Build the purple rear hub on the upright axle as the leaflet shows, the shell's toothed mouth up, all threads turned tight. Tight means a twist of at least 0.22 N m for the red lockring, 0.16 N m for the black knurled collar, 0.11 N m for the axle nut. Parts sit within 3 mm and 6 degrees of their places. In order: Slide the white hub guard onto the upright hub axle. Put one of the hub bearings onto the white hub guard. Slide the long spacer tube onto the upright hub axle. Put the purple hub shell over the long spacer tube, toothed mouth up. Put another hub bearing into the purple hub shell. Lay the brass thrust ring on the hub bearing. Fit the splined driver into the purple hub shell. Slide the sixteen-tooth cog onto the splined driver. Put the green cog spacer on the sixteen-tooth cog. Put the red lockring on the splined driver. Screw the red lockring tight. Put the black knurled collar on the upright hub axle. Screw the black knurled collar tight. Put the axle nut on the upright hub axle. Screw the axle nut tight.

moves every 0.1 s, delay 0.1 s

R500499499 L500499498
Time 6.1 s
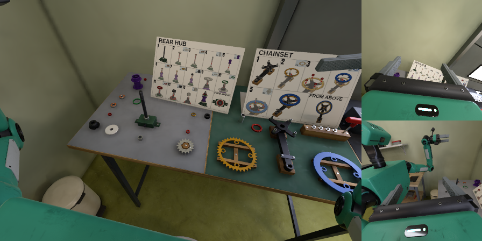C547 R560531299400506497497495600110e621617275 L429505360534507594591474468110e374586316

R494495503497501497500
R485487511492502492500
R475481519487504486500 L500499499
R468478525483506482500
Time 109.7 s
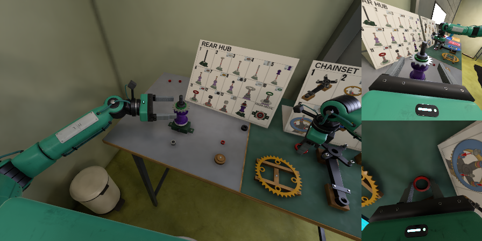C547 R623636342500600500566500575044e655578254 L495604370598511514514499401092e374612298

hold
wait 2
R494486501501496500500 L509502501
R487474503501492500500 L518504503501499500500
R476467507502485499500 L521504503
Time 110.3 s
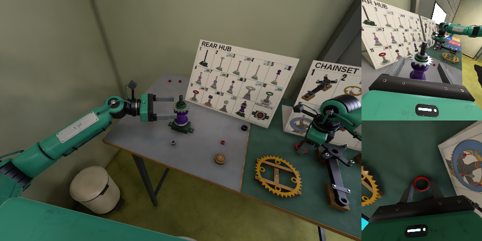C547 R623634343500600501565500576044e655578254 L496605370598511514514499401092e375612299

R466467510504478498500 L517502502501500500491
R459468513506474497500 L509501501
R456471514507472496500 L503499500500500500460
R454474515508472495500 L499499499500500500460
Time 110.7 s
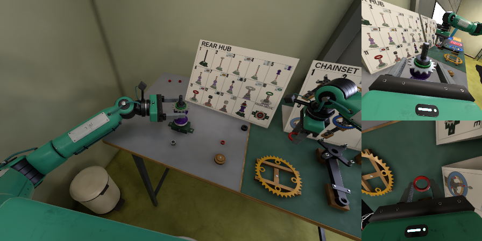C547 R610621347502600506540493591044e652575261 L503606371598511514514500401083e380614302

R453477515509471495500 L499499499500500500490
R452478515509470495500 L499499499500500500490
R453479515508470495500 L500499499500500500490
R452479515507471495500
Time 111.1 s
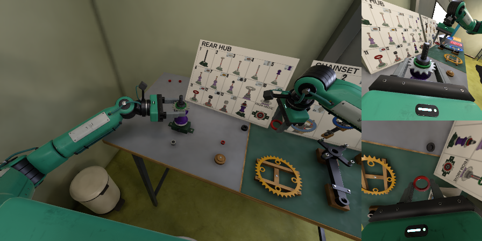C547 R590610353504598520497480598044e647573272 L503606372598511514514500401068e380614302

R451480515506471495500
R451481514505470495500
R452481514503470495500 L499500498
R451481513500471494500
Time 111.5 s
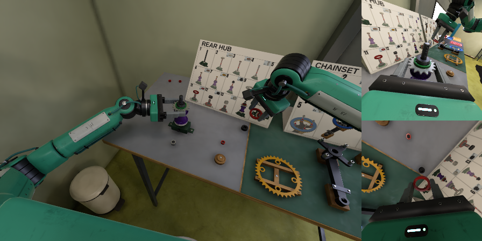C547 R569602360501595530454474585044e639570285 L504606372598511514514500401068e380614302

R451481512498471494500
R451481512496471494500
R452481511495470494500
R452481511493470494500
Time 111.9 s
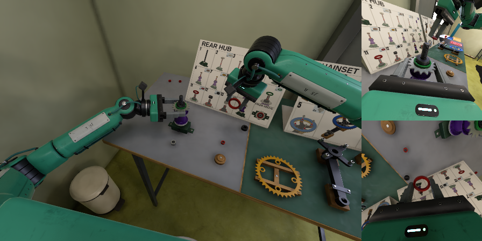C547 R548595366497596527421481558044e625564300 L503606371598511514514500401068e380614302

R452481511492470495500
R452482511492470495500
R452484510492470495500
R452485510493469495500
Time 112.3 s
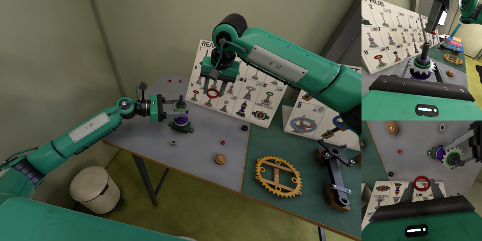C547 R528587371496599514402494519044e604556313 L504606371598511514514500401068e380614302

R451487511493469496500
R451491512495468497500
R454497511496470498500
R466506508499478499500
